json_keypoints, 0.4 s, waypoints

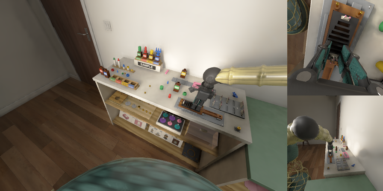R 638 -253 42, 1 0 -100, 94 -33 1, 30. Base. Head 10 45. Camera 130 13 593, 69 12 -71, 17 -99 0
{"arm": {"points": [636.8, -252.1, 161.9, 614.7, -244.4, 41.6, 661.5, -260.9, 42.2]}, "base": [0.0, 0.0, 0.000], "head": [0.168, 0.791]}

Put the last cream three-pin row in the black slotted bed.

{"arm": {"points": [637.8, -253.7, 186.1, 616.2, -246.2, 65.8, 663.0, -262.6, 66.6]}, "base": [0.0, 0.0, 0.001]}
